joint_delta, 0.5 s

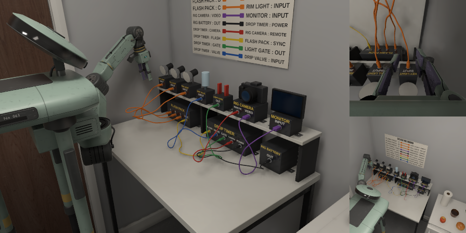R joints -72 115 65 51 -98 -112 11, 684 403 259, 21 1 -98, -2 100 1, 40. Torso joints 574. Base. Camera -32 -965 630, 50 78 -37, 83 -56 -6

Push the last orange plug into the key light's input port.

R425495447588474468465505 B500500500
